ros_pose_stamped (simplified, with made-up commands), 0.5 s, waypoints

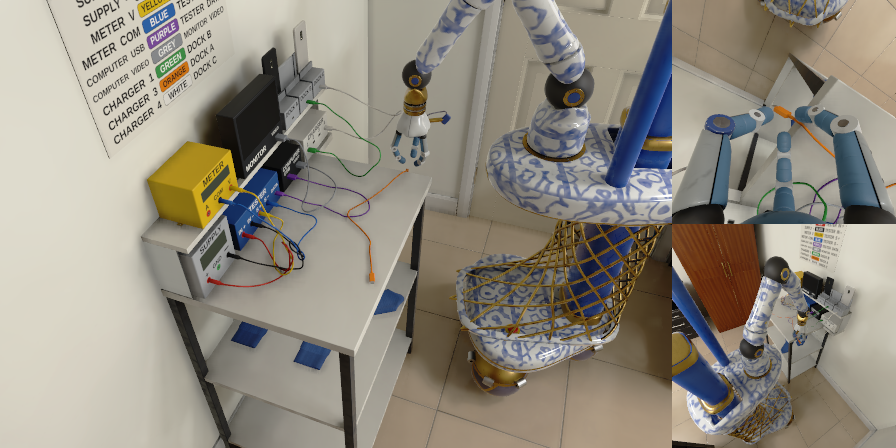R 433 -6 846, 1 2 -100, 28 96 2, 30, tips 0 -22 146, 20 12 147, -20 12 147. Base. Camera 467 1266 1749, 11 -73 -67, -99 -11 -4
pose: {position: {x: 0.4333, y: -0.0060, z: 0.8464}, orientation: {x: 0.140, y: 0.990, z: 0.012, w: 0.001}}
gripper: {position: 0.0295}
thumb: {thumb_x: 0.0000, thumb_y: -0.0224, thumb_z: 0.1464}
index: {index_x: 0.0197, index_y: 0.0117, index_z: 0.1468}
middle: {middle_x: -0.0199, middle_y: 0.0115, middle_z: 0.1467}
base: {forward: 0.0000, left: 0.0000, turn_left: 0.000}

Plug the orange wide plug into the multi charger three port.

pose: {position: {x: 0.4406, y: -0.0034, z: 0.8027}, orientation: {x: 0.089, y: 0.981, z: 0.136, w: 0.110}}
gripper: {position: 0.0301}
thumb: {thumb_x: 0.0000, thumb_y: -0.0221, thumb_z: 0.1464}
index: {index_x: 0.0195, index_y: 0.0117, index_z: 0.1467}
middle: {middle_x: -0.0203, middle_y: 0.0116, middle_z: 0.1466}
base: {forward: 0.0000, left: -0.0001, turn_left: 0.000}
